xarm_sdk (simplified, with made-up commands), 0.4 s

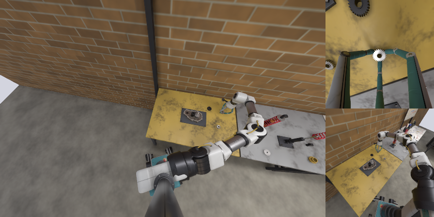R 368 -769 14, 0 0 -100, 12 -99 0, 35, tips 0 -25 199, 20 12 199, -20 12 199. Base. Camera 70 -31 1071, 43 -11 -90, -27 -96 -1
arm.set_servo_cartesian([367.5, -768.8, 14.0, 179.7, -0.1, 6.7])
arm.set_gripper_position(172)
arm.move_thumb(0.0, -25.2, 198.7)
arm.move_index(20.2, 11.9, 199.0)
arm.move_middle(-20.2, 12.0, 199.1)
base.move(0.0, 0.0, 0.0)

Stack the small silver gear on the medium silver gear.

arm.set_servo_cartesian([370.0, -736.0, 68.2, 179.8, 0.0, 10.0])
arm.set_gripper_position(99)
arm.move_thumb(0.0, -15.0, 196.2)
arm.move_index(7.9, 4.9, 195.0)
arm.move_middle(-6.7, 4.3, 194.7)
base.move(-0.1, -0.1, 0.0)
